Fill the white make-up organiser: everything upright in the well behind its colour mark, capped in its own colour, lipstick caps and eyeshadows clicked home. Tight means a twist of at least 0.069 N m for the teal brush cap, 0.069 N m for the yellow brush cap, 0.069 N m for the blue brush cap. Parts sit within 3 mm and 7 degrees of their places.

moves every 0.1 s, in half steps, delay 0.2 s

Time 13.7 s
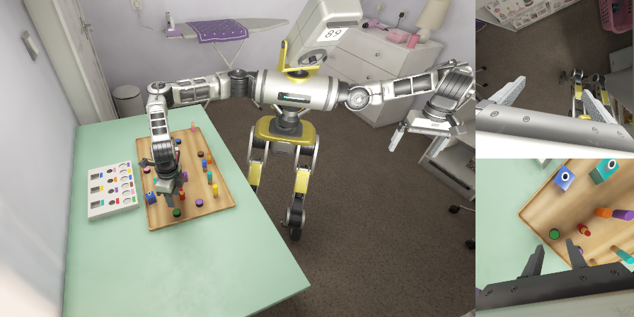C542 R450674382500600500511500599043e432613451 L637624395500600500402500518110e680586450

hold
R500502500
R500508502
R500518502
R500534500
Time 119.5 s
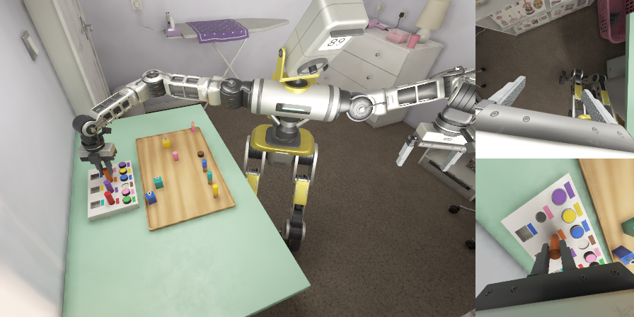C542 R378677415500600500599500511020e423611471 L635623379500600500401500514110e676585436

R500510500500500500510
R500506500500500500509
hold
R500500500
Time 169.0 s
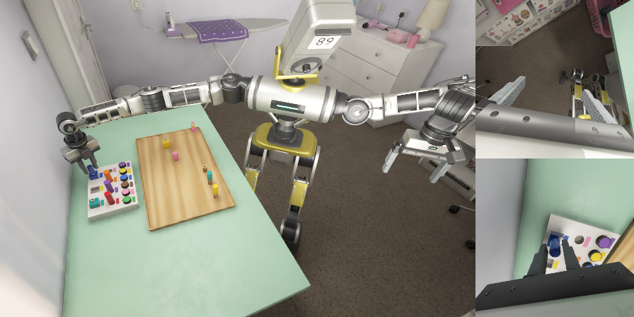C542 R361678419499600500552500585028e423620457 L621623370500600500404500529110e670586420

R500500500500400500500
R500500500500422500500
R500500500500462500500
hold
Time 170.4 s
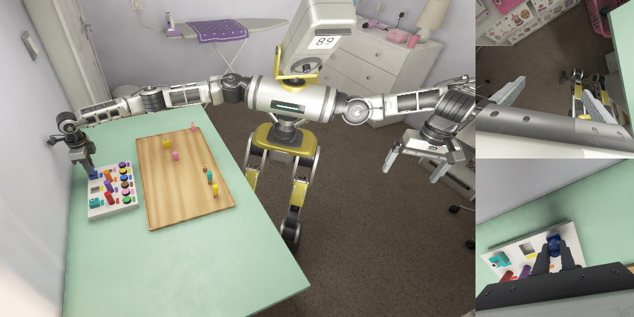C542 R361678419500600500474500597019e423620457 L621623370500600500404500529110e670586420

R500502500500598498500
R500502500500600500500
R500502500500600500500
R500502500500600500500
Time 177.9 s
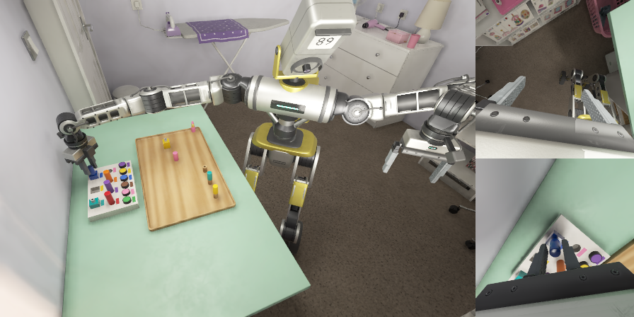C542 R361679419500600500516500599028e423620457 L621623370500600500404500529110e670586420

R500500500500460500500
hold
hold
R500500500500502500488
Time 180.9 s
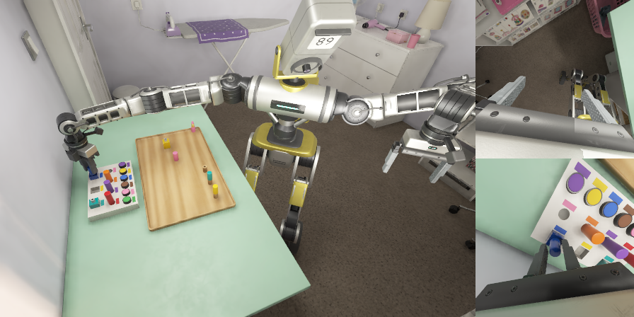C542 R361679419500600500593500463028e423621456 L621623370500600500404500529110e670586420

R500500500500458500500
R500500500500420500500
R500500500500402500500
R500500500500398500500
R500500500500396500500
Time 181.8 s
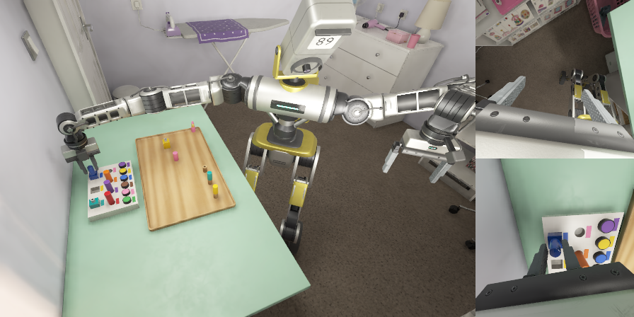C542 R361679419500600500578500563028e423621456 L621623370500600500404500529110e670586420

R500500500500398500500
R500500500500398500500
R500500500500404500500
R500500500500440500500
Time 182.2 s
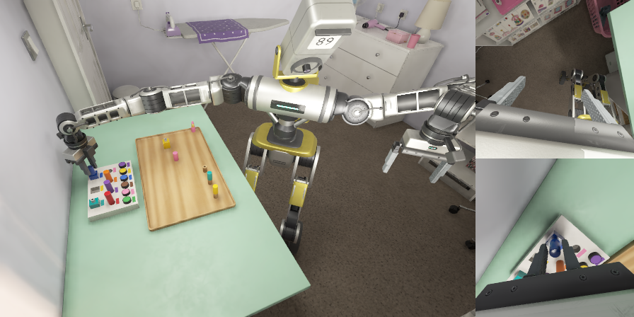C542 R361679419500600500514500599028e423620456 L621623370500600500404500529110e670586420

R500500500500478500500
hold
R500500500500500500488
hold
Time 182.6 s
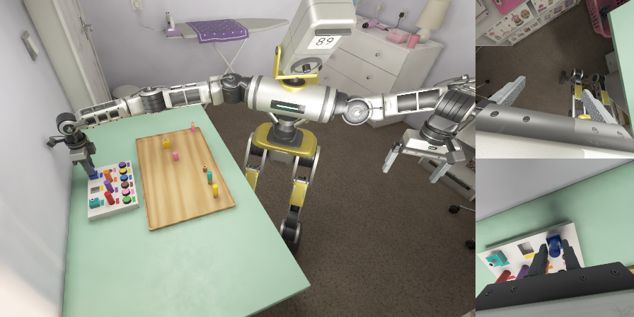C542 R361679419500600500468500595028e423620456 L621623370500600500404500529110e670586420

hold
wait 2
R500502500
R500502500500506500500
R500504500500542500500
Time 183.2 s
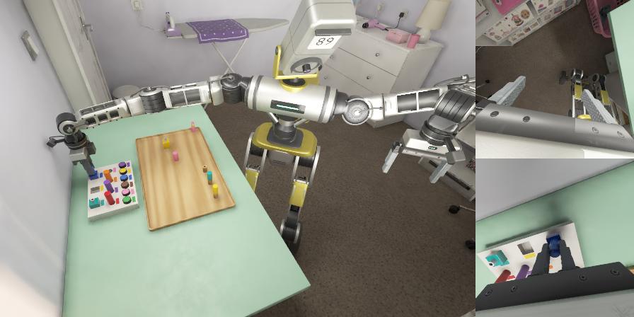C542 R361679419500600500468500595019e423620456 L621623370500600500404500529110e670586420

R500504500500580500500
R500504500500600500500
R500502500500604500500
R500502500500604500500
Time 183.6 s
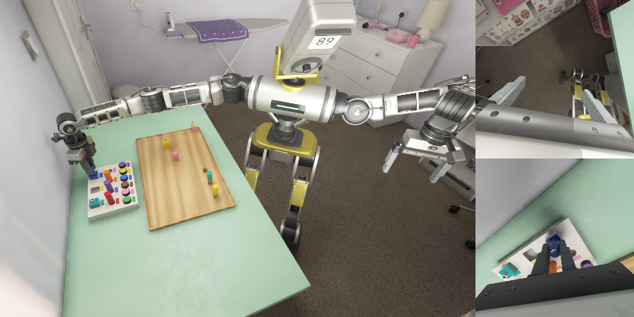C542 R361679420500600500507500600019e423620456 L621623370500600500404500529110e670586420

R500502498500602500500
R500502498500602500500
R500502498500602500500
R500502498500602500500
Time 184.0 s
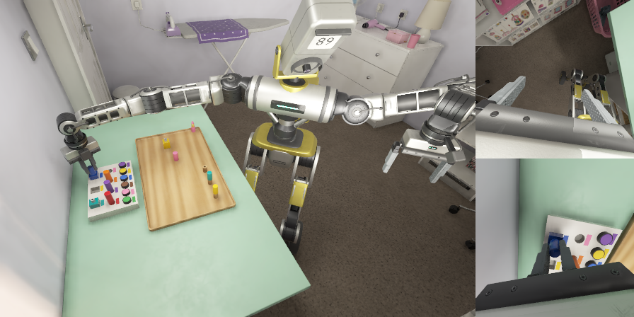C542 R361679420500600500574500568019e423621456 L621623370500600500404500529110e670586420

R500502498498602500500
R500502498498602500500
R500502498500596500500
R498502498500562500500
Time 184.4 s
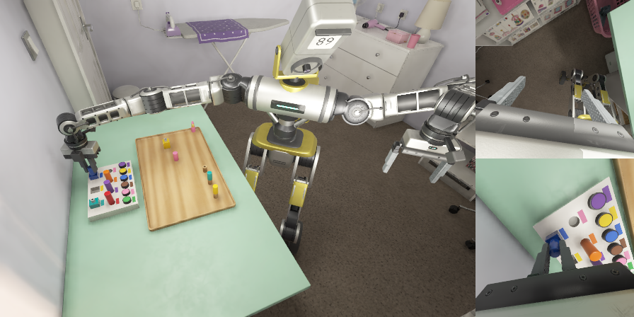C542 R361679420500600500600500499019e423621456 L621623370500600500404500529110e670586420

hold
hold
hold
R498502500500500502509
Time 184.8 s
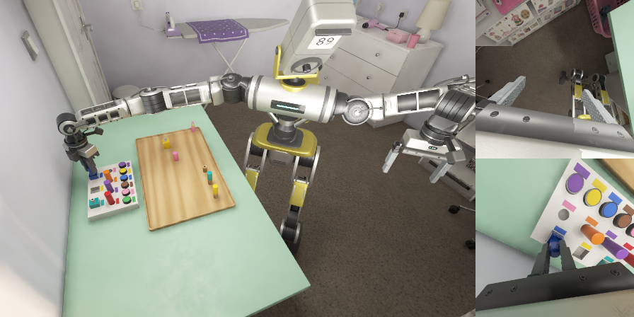C542 R361679420500600500593500463019e423621456 L621623370500600500404500529110e670586420

hold
R500500500
hold
R500498500500476500500
R500500500500434500500
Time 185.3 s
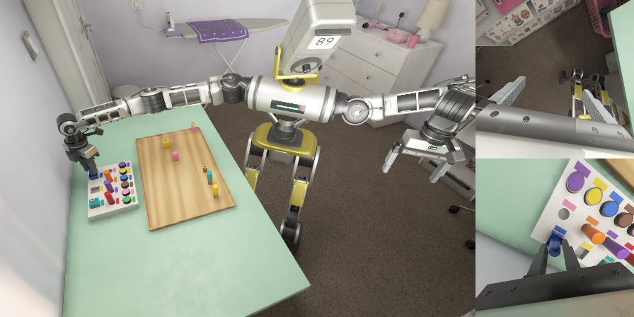C542 R361679419500600500593500463028e423621457 L621623370500600500404500529110e670586420

R500500500500406500500
R500500502500396500500
R500500500500396500500
R500500500500396500500
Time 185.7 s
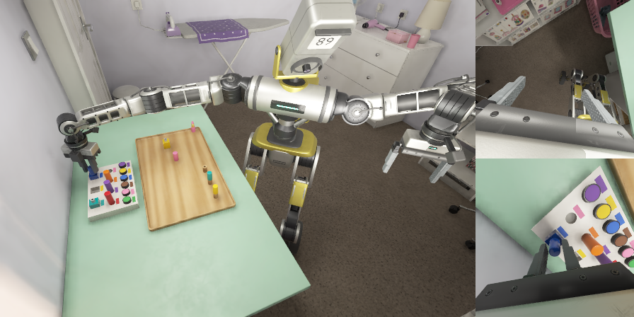C542 R361679419500600500600500502028e423621457 L621623370500600500404500529110e670586420

R500500500500418500500
R500500500500458500500
hold
hold
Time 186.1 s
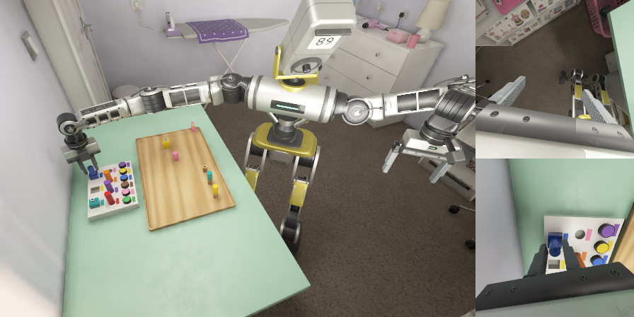C542 R361679419500600500574500567028e423621457 L621623370500600500404500529110e670586420

R500500500500502500488
hold
hold
hold
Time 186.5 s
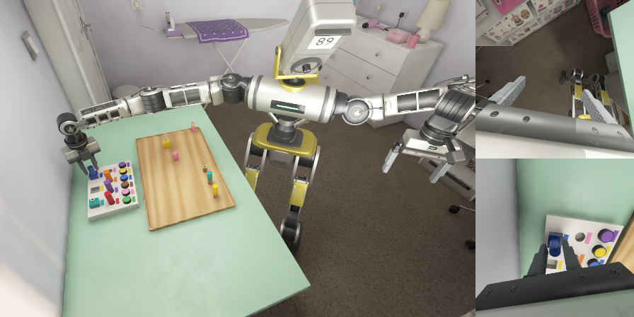C542 R361679419500600500571500571020e423621457 L621623370500600500404500529110e670586420

R500502500
hold
R500502500500522500500
R500504500500564500500
R500504500500594498500
R500502500500604498500
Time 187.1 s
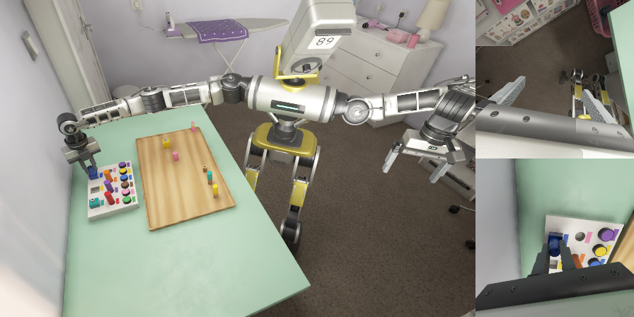C542 R361679419500600500575501566019e423621457 L621623370500600500404500529110e670586420

R500502500500604500500
R500502500500604500500
R500502500500582500500
R500502500500542498500
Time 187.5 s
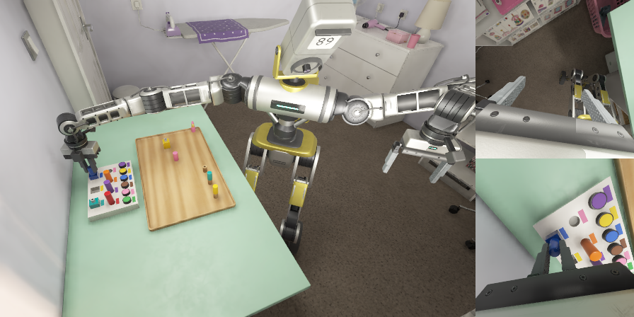C542 R361679419500600500600500500019e423621457 L621623370500600500404500529110e670586420

hold
hold
hold
R500502500500500500510
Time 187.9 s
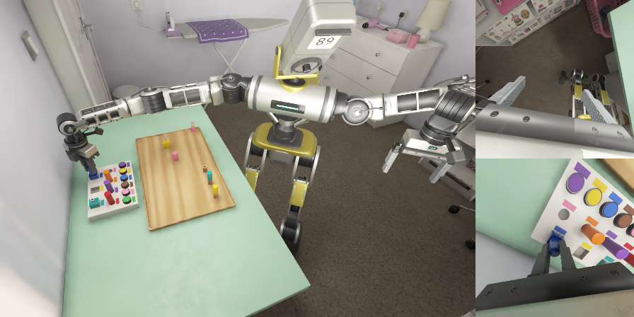C542 R361679420500600500593500463019e423621456 L621623370500600500404500529110e670586420

R500502500500500500509
R500500500
hold
R500498500500476500500
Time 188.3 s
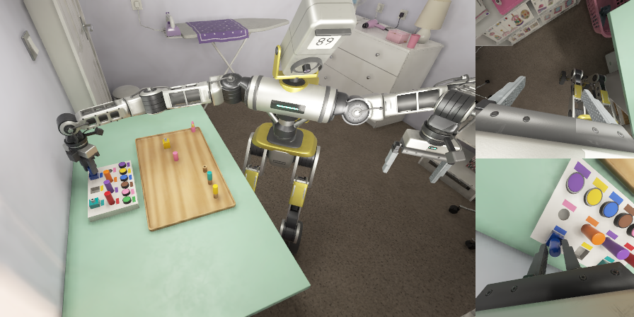C542 R361680420500600500593500463028e423621456 L621623370500600500404500529110e670586420

R500500500500432500500
R500500500500402500500
R500500500500392500500
R500500500500390500500
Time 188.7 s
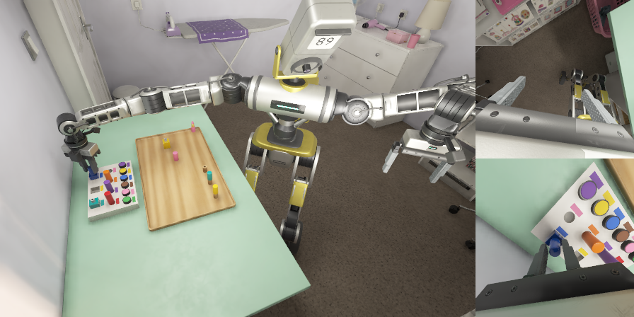C542 R361679420500600500600500494028e423621456 L621623370500600500404500529110e670586420

R500500500500390500500
R500500500500414500500
R500500500500458500500
hold
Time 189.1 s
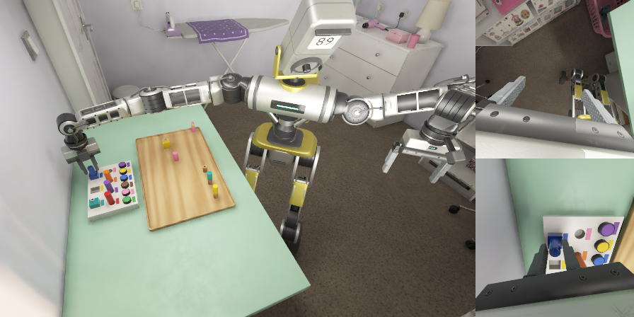C542 R361679420500600500574500567028e423621456 L621623370500600500404500529110e670586420

hold
R500500500500500500488
hold
hold
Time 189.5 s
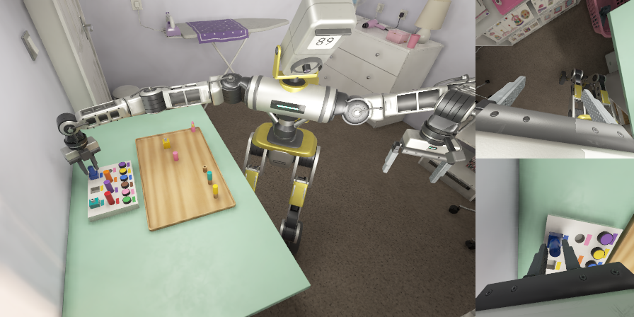C542 R361679420500600500567500574026e423621456 L621623370500600500404500529110e670586420

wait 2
R500502500
R500502500500524500500
R500502500500568500500
R500502498500598500500
R498502498500608500500
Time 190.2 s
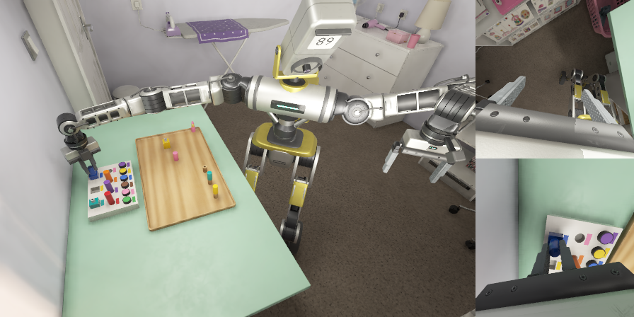C542 R361679420500600500572500570019e423621456 L621623370500600500404500529110e670586420

R498502498500610500500
R498502496498610502500
R498502498498588502500
R498502502500544500500
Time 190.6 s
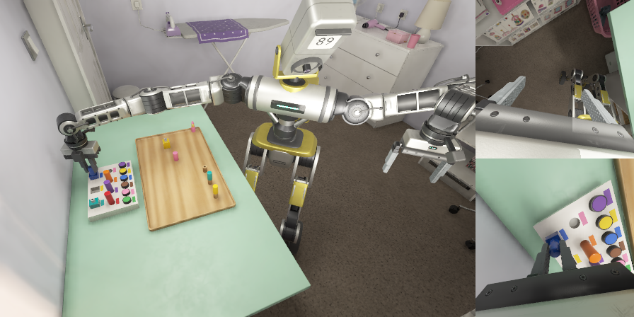C542 R361679420501600501600499502020e423621456 L621623370500600500404500529110e670586420

hold
R500502500500502500500
hold
hold
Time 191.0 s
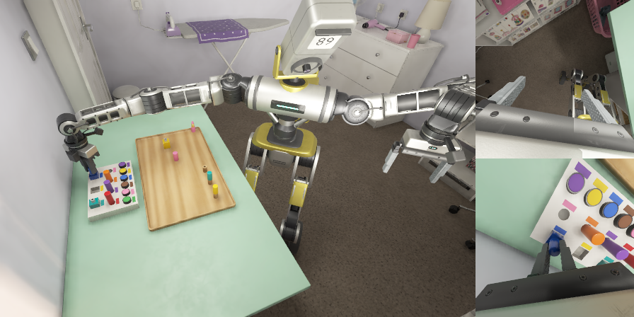C542 R361679419500600500593500464019e423621456 L621624370500600500404500529110e670586420

hold
R500502500500500500509
hold
hold
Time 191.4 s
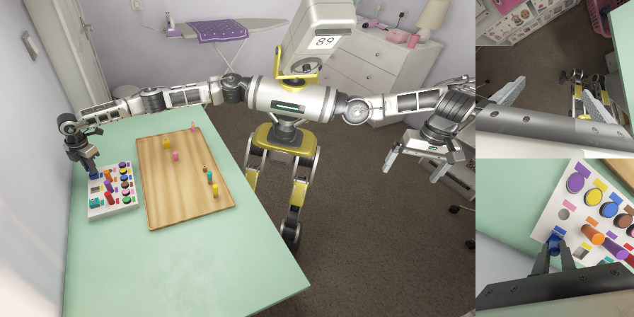C542 R361679419500600500593500463019e423621456 L621623370500600500404500529110e670586420

R500498500
hold
hold
hold
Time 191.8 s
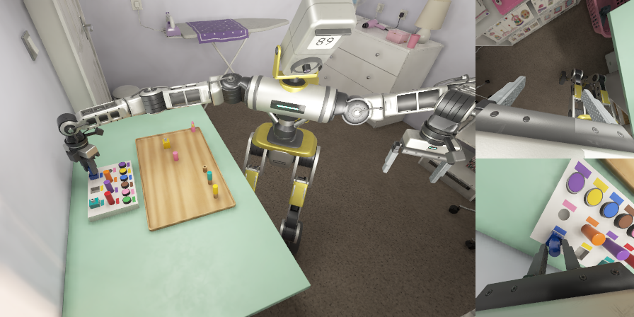C542 R361680419500600500593500463028e423621457 L621623370500600500404500529110e670586420

R500486500
R502468502
R509448511500496500500
R523440525500490500503
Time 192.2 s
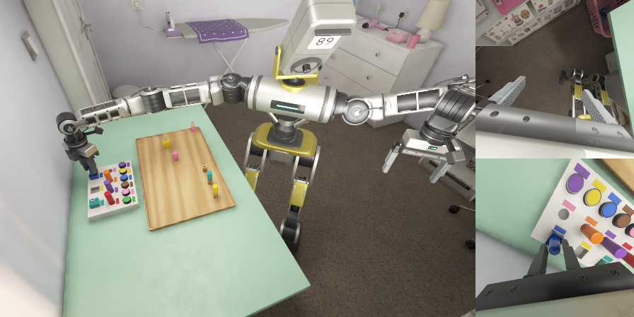C542 R361678419500600500593500463028e423621457 L621623370500600500404500529110e670586420

R541458545500484500500
R556484560500480500505
R568498568500476500500
R574500573500474498507
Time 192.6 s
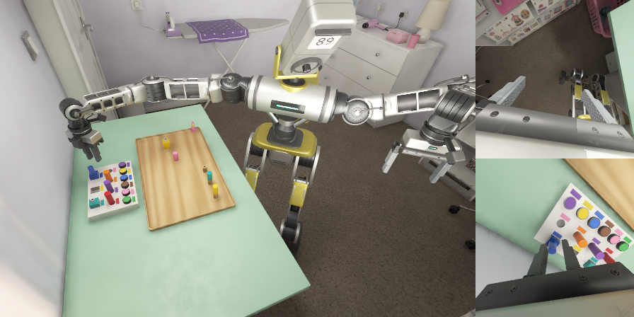C542 R367668426499600500596501472028e422617471 L621623370500600500404500529110e670586420

R578500575500474498500
R577502577500474498500e540446593
R577502577500474498500
R576502575498474498503
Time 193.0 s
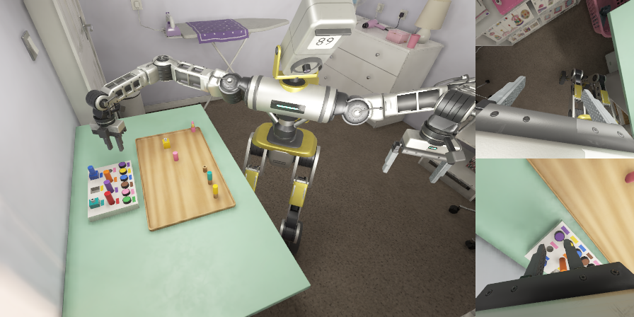C542 R383668442499600500600501490035e427606495 L621623370500600500404500529110e670586420

R575502577500474498500
R573502577500474498500
R574500575500474498500e570472568
R574500575500474498504e576480567
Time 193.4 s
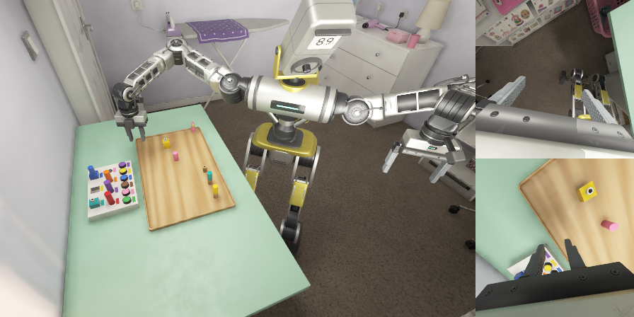C542 R400668458499600500600501509038e439595513 L621623370500600500404500529110e670586420

R570512570500474498500
R562526564500476500500
R543532545500482500500
R521532521500490498500
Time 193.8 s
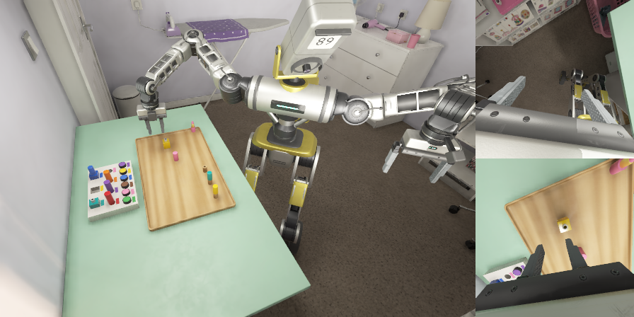C542 R415670473500600500596500529042e454590526 L621623370500600500404500529110e670586420

R506524506
hold
R500502500
hold
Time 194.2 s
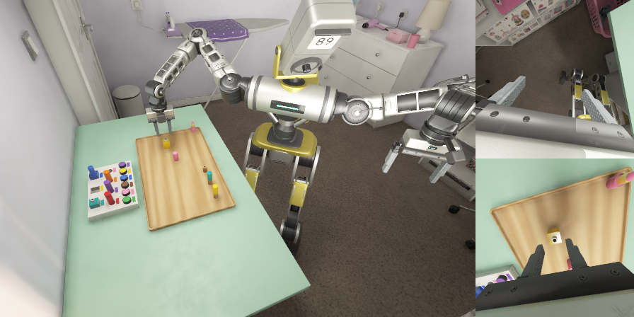C542 R420675477500600500594500535042e460589529 L621623370500600500404500529110e670586420

hold
R498508500
R500520500
R500538500
R500554500e478518493
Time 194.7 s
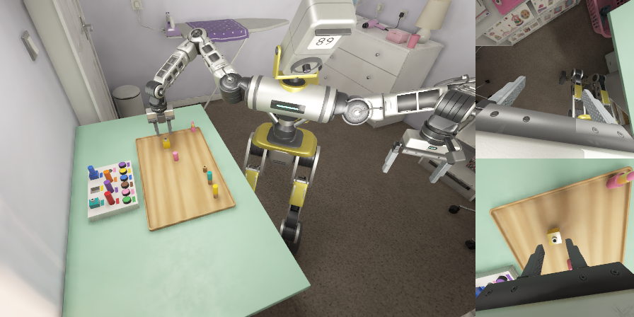C542 R420676477500600500594500535042e459589529 L621623370500600500404500529110e670586420

R498552500e478520493
R500538500500498502500e484514493
R500520500
hold
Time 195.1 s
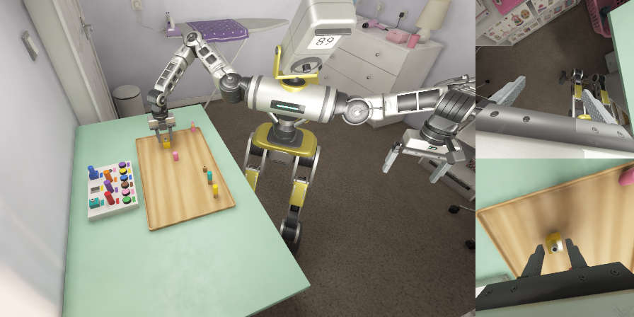C542 R420686477500600500594500535042e455593527 L621623370500600500404500529110e670586420

hold
R500500500500500500460
R500500500500500500460
R500500500500500500466
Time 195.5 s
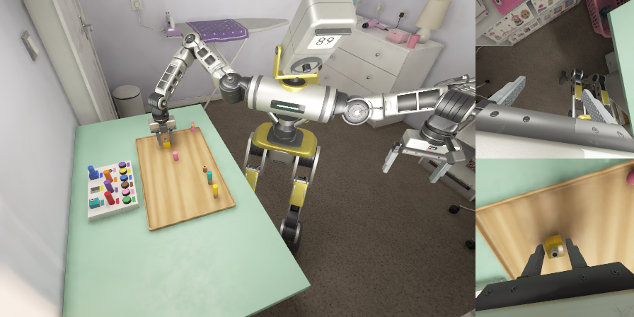C542 R420688477500600500594501535042e454593527 L621623370500600500404500529110e670586420

hold
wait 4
R500486500
R498468496
R491444485
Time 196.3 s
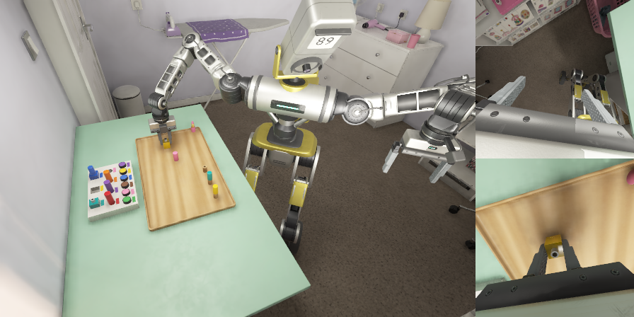C542 R420688477500600500594501535029e454593527 L621623370500600500404500529110e670586420

R482428473
R471428454500498498500e481500485
R460436437e458510469
R450448425500498500500e443516456
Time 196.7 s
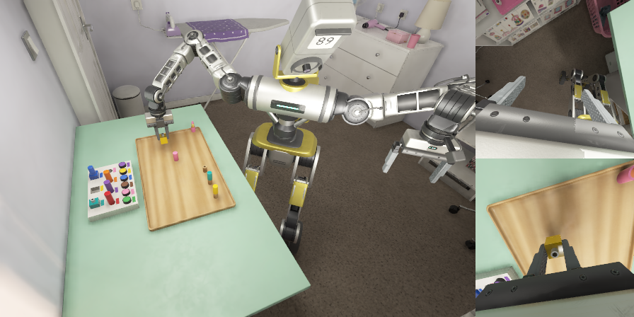C542 R417677474499600500594501535029e456591527 L621623370500600500404500529110e670586420

R447458421e437520448
R445470417e434526438
R443478416500498500500e434532430
R443486414
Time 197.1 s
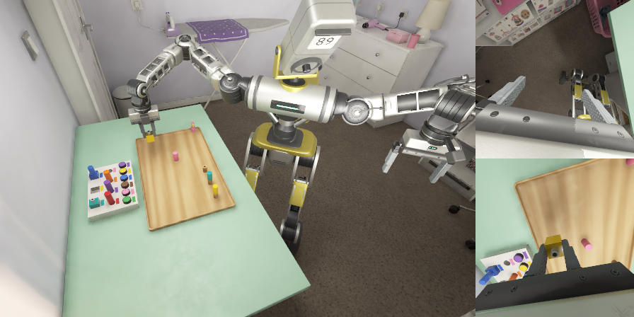C542 R407666460500600500593500537029e445594519 L621623370500600500404500529110e670586420

R441492414500498502500
R441496414500498502500
R441498412
R441500412500498502500
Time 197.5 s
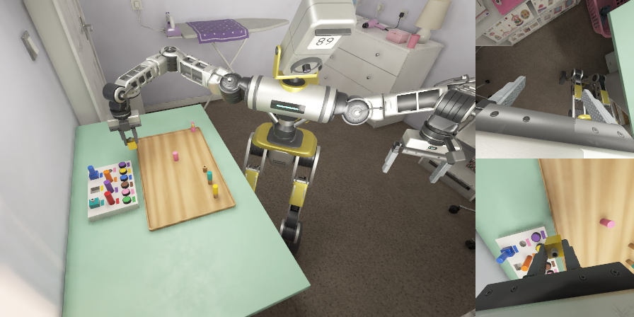C542 R395662441501600500593499538029e431601503 L621623370500600500404500529110e670586420

R441502412
R441500412
R441502414500498502500
R449512423
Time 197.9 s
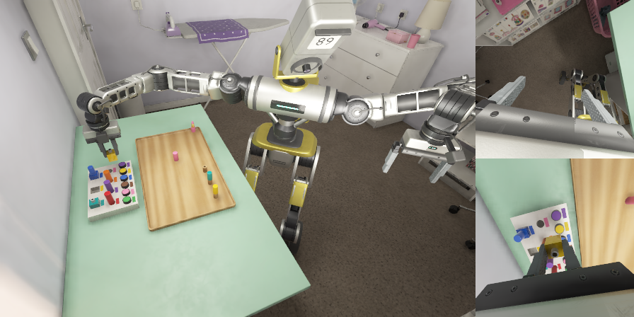C542 R382662423501600500592499539029e423613482 L621623370500600500404500529110e670586420

R454522433
R463538452500498504500
R478562473
R489572491
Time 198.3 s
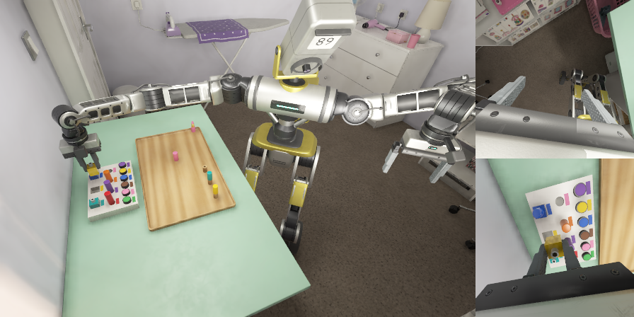C542 R371665406501600500592499539029e423619455 L621623370500600500404500529110e670586420

R496558502
R498534502
R498512500
hold
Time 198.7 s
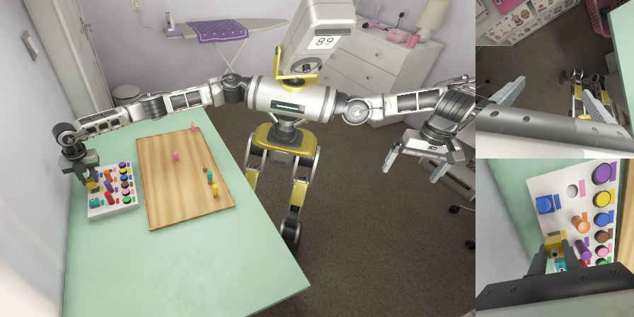C542 R369678403500600500592500540029e425623448 L621623370500600500404500529110e670586420

R500498500
hold
hold
hold
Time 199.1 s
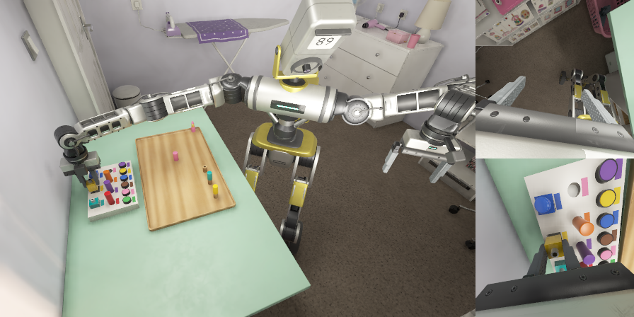C542 R369680403500600500592500540029e425623447 L621623370500600500404500529110e670586420

hold
R500506500
R500514500
R500518500
R500516500
R500510500
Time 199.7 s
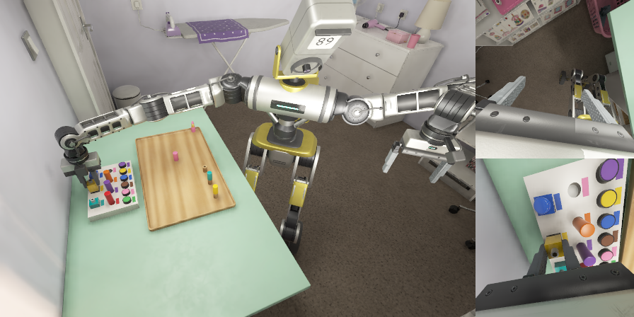C542 R369681403500600500592500540029e426624447 L621623370500600500404500529110e670586420

hold
hold
hold
R500510500
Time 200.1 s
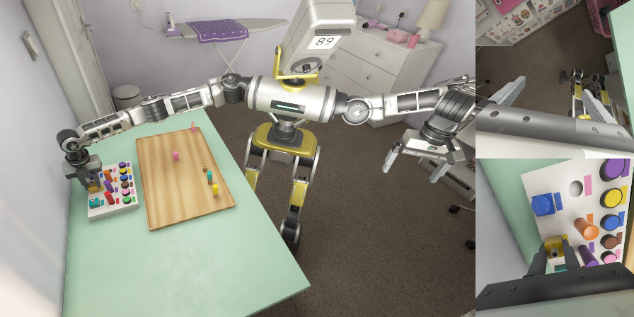C542 R369683403500600500592500540029e426625447 L621623370500600500404500529110e670586420

R500518500
R502516500
R500510498500500500510
R500504500500500500509
hold
